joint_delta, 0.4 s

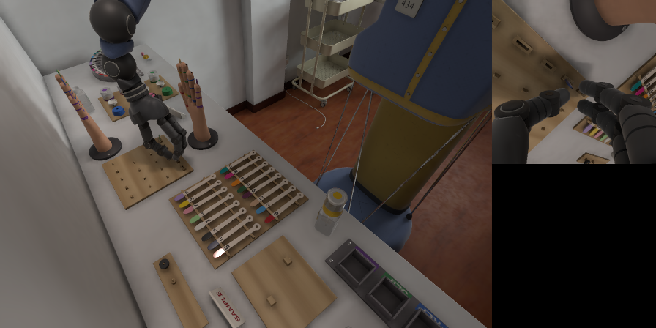R joints 107 44 -124 96 -54 28 7, 784 -242 832, -12 37 -92, -72 61 33, 11, tips 0 -17 177, 15 16 178, -15 16 178. Torso joints 615. Base. Camera 853 332 1365, -32 -58 -75, -85 53 -5

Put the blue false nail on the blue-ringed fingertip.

R492499500498505494499489t500509500i500492500m500492500 B500500500
